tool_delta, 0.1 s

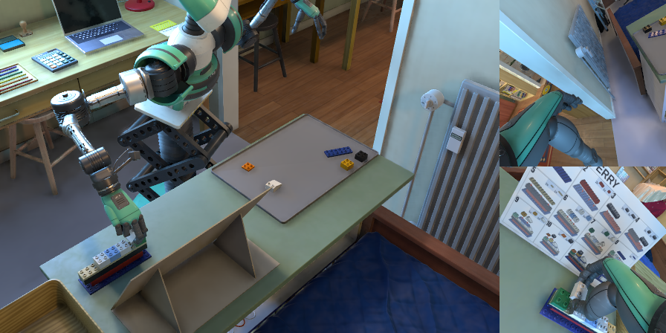R -295 1009 930, 0 100 0, 69 0 -72, 25, tips 15 26 124, 24 67 125, 6 67 125, -10 43 56, -22 42 51. L 245 905 1932, 0 100 0, -92 0 38, 96, tips 15 12 123, 21 -106 124, 4 -106 125, -13 -107 122, -28 -104 102. Base. Camera 1115, 1 64 77, 100 -1 0

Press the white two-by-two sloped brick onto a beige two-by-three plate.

R444494499500499501485t504533487i498484495m499483493r500499500l500500500 L500500500 B500500500
